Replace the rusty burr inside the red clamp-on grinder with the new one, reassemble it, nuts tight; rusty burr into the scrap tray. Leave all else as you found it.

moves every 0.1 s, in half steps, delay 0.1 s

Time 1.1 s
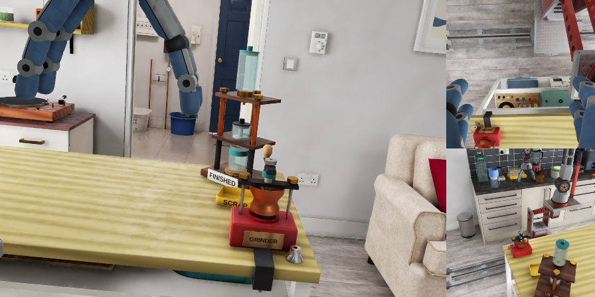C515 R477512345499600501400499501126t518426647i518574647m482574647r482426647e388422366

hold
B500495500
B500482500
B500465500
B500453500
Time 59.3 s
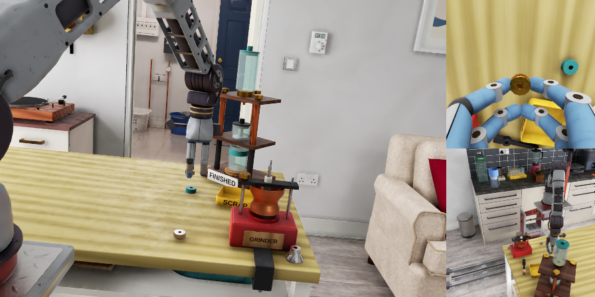C515 R489589508500600500499500600019t519483647i518517647m482506643r482494643e456466444

R483570512
R491558505503502501500
R496546501
R500528500500502500500
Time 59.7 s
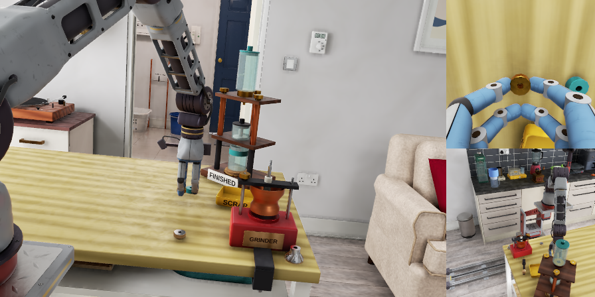C515 R485603510500600500500500600019t519483647i518517647m482506643r482494643e457473449

R500516500
R500504500
R500502500
hold
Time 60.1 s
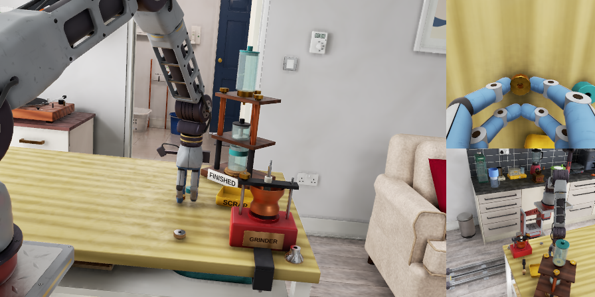C515 R485606510500600500501500600019t519483647i518517647m482506643r482494643e457475449

hold
R500504500
R500508500t500509497i500486495m500495498r500505498
R500510500t500503499i500495498m500498499r500502499
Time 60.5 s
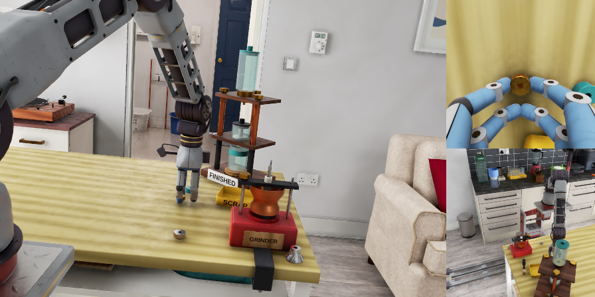C515 R485607510500600500501500600019t519483647i518517647m482506643r482494643e457476450

R500508500t500499500i500501500m500501500r500499500
hold
Rt500499500i500501500m500501500r500499500
Ri500501500m500501500r500499500
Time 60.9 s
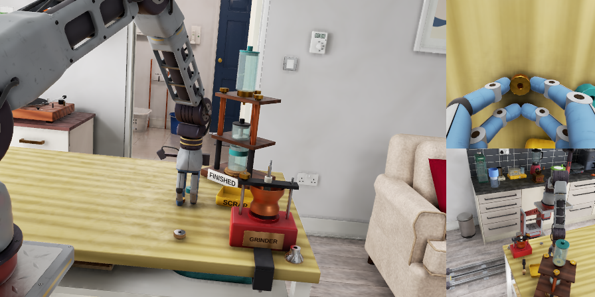C515 R485608510500600500501500600022t519481647i518519647m482508643r482492644e457476450

Rt500497500i500503500m500503500r500497500
Rt500493499i500507499m500510501r500490501
R500498500t500491499i500508499m500513502r500486502
R500484500i500506500m500513503r500487503
R500464500t500499500i500501500
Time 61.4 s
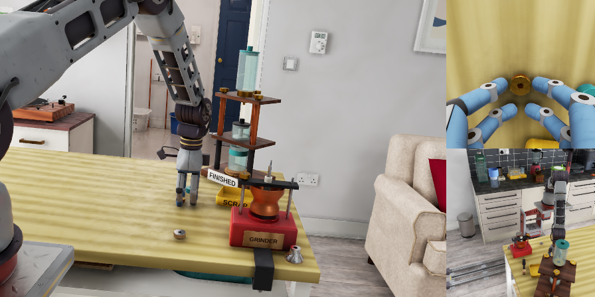C515 R485607510500600500501500600036t519474646i518525646m482517645r482483645e457476450

R501444497500502500500t500503500m500505501r500495501
R505430492500506500500
R515418482500506500500
R524412472500506500500m500501500
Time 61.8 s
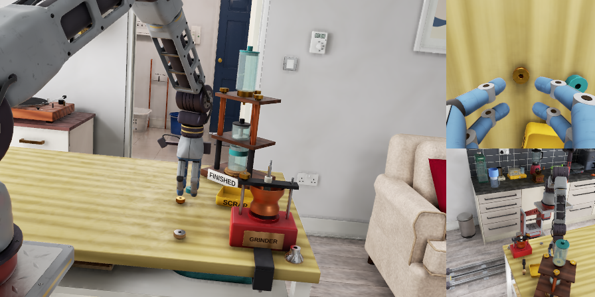C515 R486595508500600500504500600034t519475646i518525646m482524646r482476646e456467444

R535416462500508500500
R544424450500510500500
R552436439500510500500
R558442430498508501500
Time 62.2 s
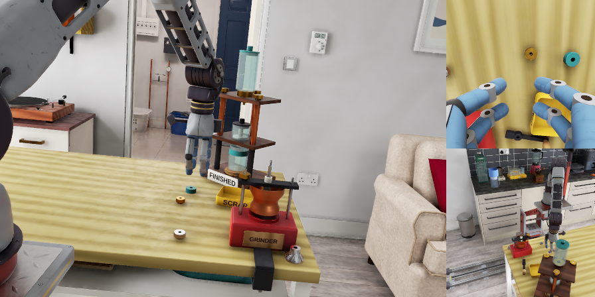C515 R494578500500600501509499600034t519475646i518525646m482524646r482476646e457455433

R562450429498508501500
R562452429498510501500
R563452428500510500500
R562452431499510498500
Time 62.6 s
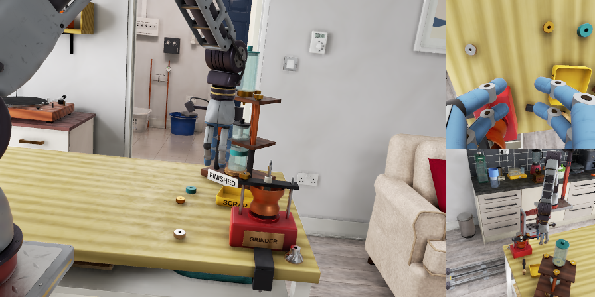C515 R506568485500600500516500599034t519475646i518525646m482524646r482476646e461448422

R557456435499510498500
R549464442498510501500
R543476448498508501500
R536490457500508500500
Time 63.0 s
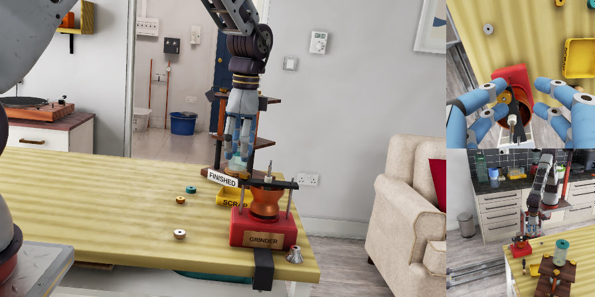C515 R518559472500600500523500597034t519475646i518525646m482524646r482476646e464444413

R529506468500508500500
R523520477500508500500
R514540486499506498500
R507548491499506498500
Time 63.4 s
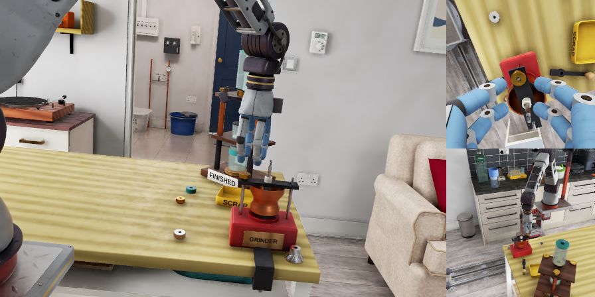C515 R523561466500600500528500596034t519475646i518525646m482524646r482476646e467445412

R503544497
R501532497t500501500i500498500m500498500r500502500
R500522500t500505500i500495500m500495500r500505500
R501516502t500508500i500492500m500491500r500509500
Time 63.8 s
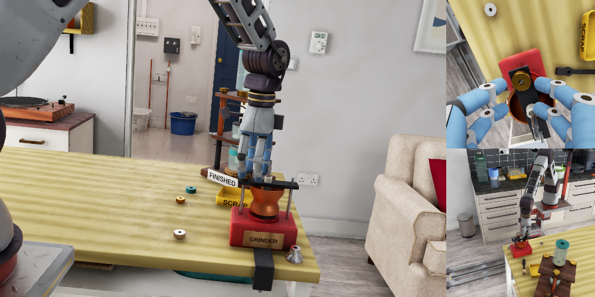C515 R524569465500600500530500595033t519476646i518524646m482524646r482476646e469448414

Rt500510500i500489500m500489500r500511500
Rt500505500i500495500m500496500r500504500
Rt500505497i500490496m500492496r500508496
Rt500510495i500483492m500486493r500514493
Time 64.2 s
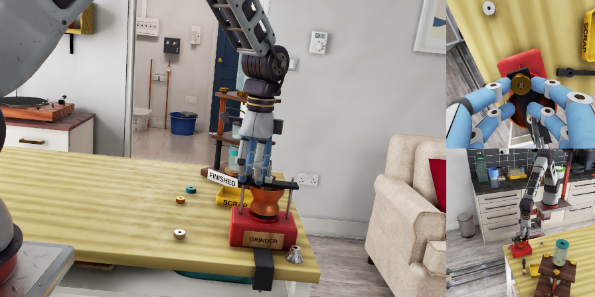C515 R524571465500600500530500595021t519482647i518519647m482515646r482485646e470448414

Rt500508496i500486494m500490495r500510495
Rt500510497i500485495m500492498r500508498
Rm500496499r500504499
hold
hold
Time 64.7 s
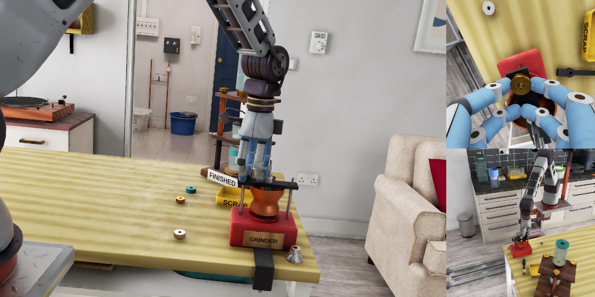C515 R524571465500600500530500595019t519483646i518518646m482506643r482494643e470448414

R498500501500488500500
R499500503500474500500
R499500504498470501500
R499500504498470501500t500511496i500480492m500493497r500507497
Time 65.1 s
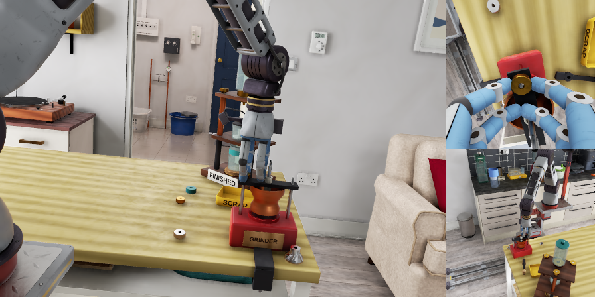C515 R524571466500600500517500599019t519484646i518519647m482506643r482494643e470449415

R499500504500468500500t500513494i500477490m500490495r500510495
R499500504500468500500t500511496i500481493m500491496r500508496
R499500504500470500500t500504499i500494498m500497499r500502499
R499500503500472500500t500499500i500501500m500501500r500499500
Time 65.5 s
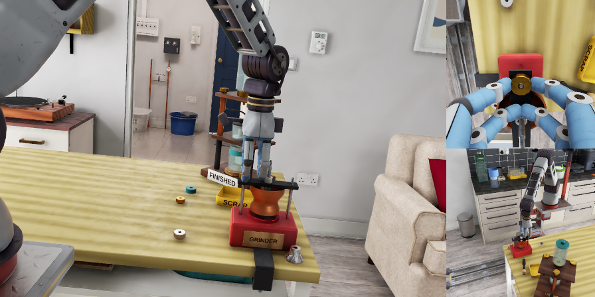C515 R524571467500600500497500600019t519484646i518518646m482506642r482494642e470449415

R499500503500482500500r500499500
R501500502t500499500i500501500m500502500r500499500
Rt500499500r500499500
R504498499t500497500i500503500m500503500r500497500
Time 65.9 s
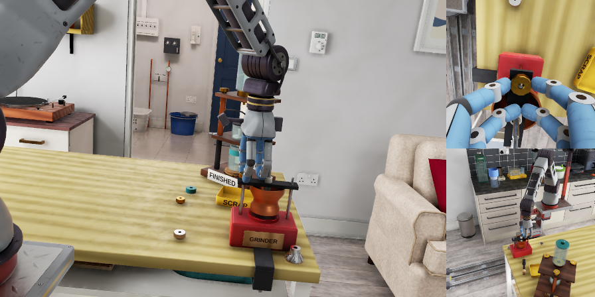C515 R524571467500600500487500599023t519482646i518521647m482508643r482492643e470449415

R504498501t500493500i500506500m500510502r500489502
R506498498m500513503r500487503
R503498484t500497500i500503500m500512503r500488503
R495498468i500499500m500509502r500492502
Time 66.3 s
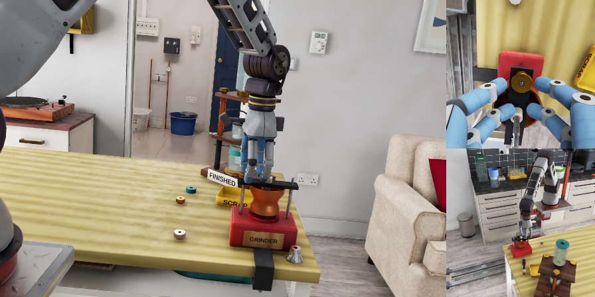C515 R525570466500600500487500599035t519475646i518526647m482519645r482481645e470449415

R463500469r500495501
R429502481i500493499
R422502502i500489498
R434502524i500495499
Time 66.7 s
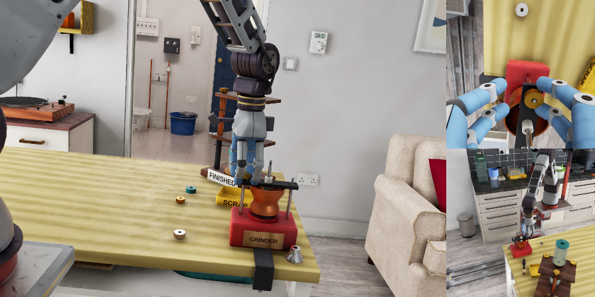C515 R517570462501600501487499599034t519476646i518526647m482532648r482477646e466445412

R476500539499498503500i500499500m500491499
R521500546m500497499
R560500536i500501500m500499500
R582498521
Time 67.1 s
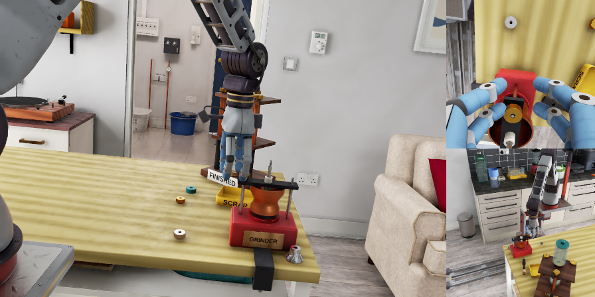C515 R514570469500600499487501599032t519476646i518524647m482524646r482469647e464446415

R580500497r500509499
R563500475r500503500
R523502462
R479500454
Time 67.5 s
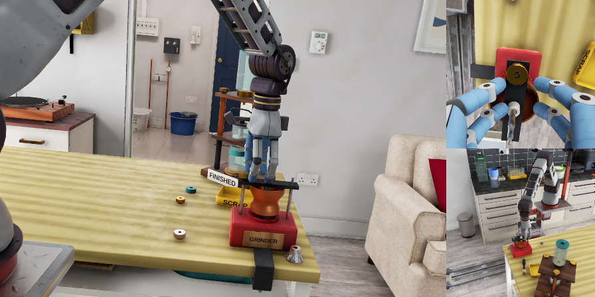C515 R528570466499600500487500599033t519475646i518524646m482524646r482476647e472450415

R440498462
R418502479
R420502501i500489498
R436502523
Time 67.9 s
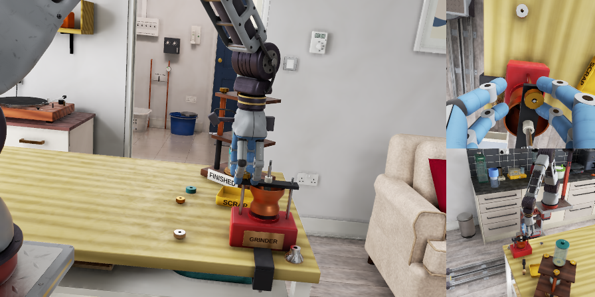C515 R515570463500600500487500599034t519476646i518526647m482532648r482476647e464444412

R477500538i500499500m500491498
R521500546m500497499
R558500537m500499500
R582498521
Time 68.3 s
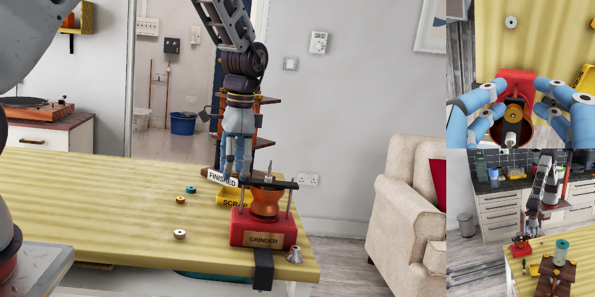C515 R516570470500600499487500599033t519476646i518524646m482524646r482468648e466447416

R580500499r500509498
R561500476r500503499
R522502460
R481500454r500501500
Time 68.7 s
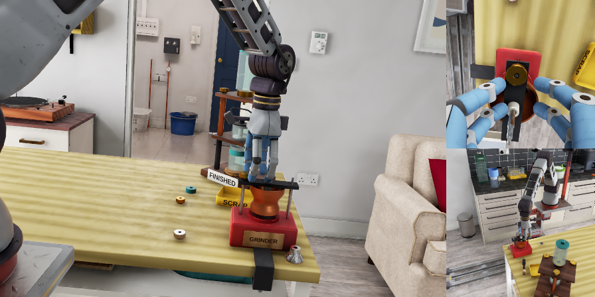C515 R528570466499600500487500599033t519475646i518524647m482524647r482475646e472450415

R440498464
R418502479
R420502501i500489498
R436502523i500495499
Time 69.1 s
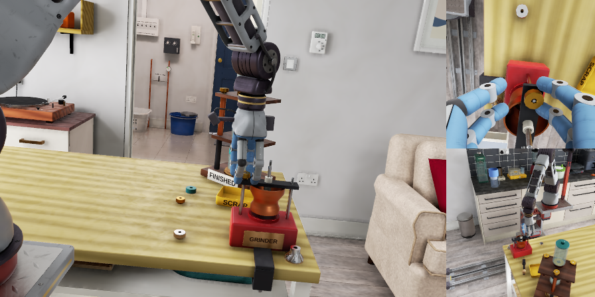C515 R517570462501600501487499599035t519476646i518527647m482532648r482476646e466445412

R476500539i500499500m500491498
R521500546m500497499
R560500536
R582498521
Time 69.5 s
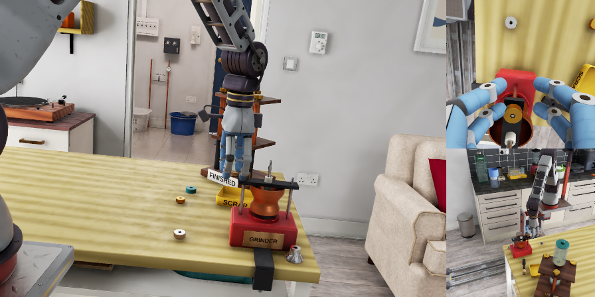C515 R514570469500600499487501599033t519476646i518524647m482524646r482469647e464446415

R580500497r500509499
R561500476r500503500
R524502461r500501500
R479500454
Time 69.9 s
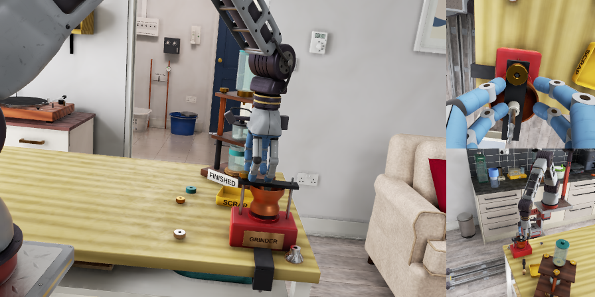C515 R528570468499600500487500599033t519475647i518524647m482524646r482476647e471451416

R440498462
R418502479
R420502501i500489498
R434502524i500495499m500498500
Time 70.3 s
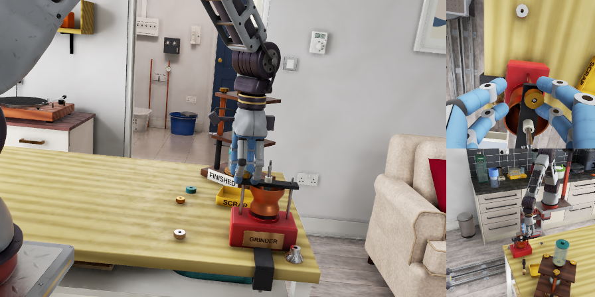C515 R517569462501600501487499599035t519476646i518527647m482532648r482476647e466445412

R476500539i500499500m500491499
R523500547m500497500
R560500536
R581498520
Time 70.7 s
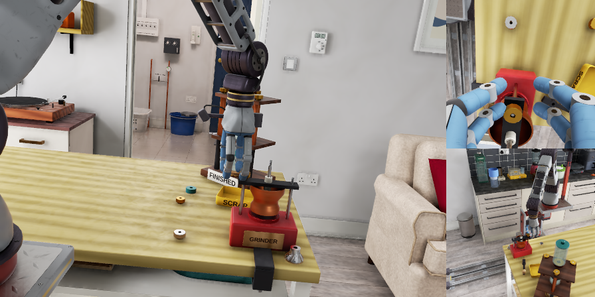C515 R516569470500600499487501599033t519476646i518524647m482524647r482468648e466447416

R580500497r500509498
R561500476r500503499
R523502462
R479500454
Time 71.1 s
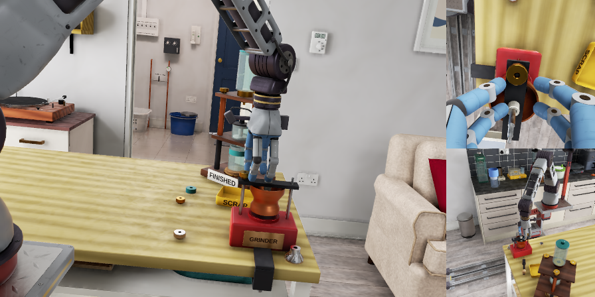C515 R528570466499600500487500599033t519475646i518524647m482524647r482476646e472450415

R440498464
R418502479
R420502501i500489498
R436502523i500495499
